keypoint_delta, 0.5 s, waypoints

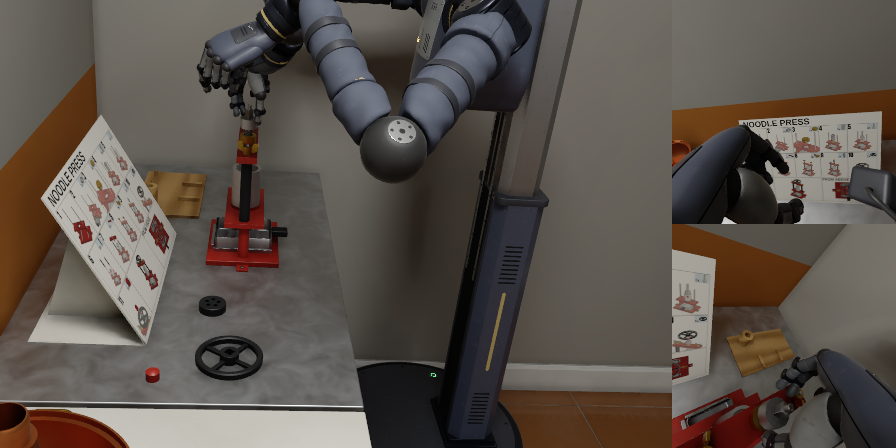R -135 441 1425, 0 100 0, -65 0 76, 46, tips 15 16 125, 24 77 125, 6 77 125, -10 40 65, -21 39 57. L -166 335 1230, -19 91 37, 89 0 46, 18, tips 15 -24 124, 15 -70 125, 6 -43 74, -10 -40 66, -22 -39 59. Base. Camera 738, 4 42 90, 100 -9 0

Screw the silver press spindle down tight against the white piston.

R470450556484498480478498487t500500499i500500500m499500500r500500500l500500502 L500500500505499502497499498t500500500i500500500m500500500r500501500l500500499 B500500500
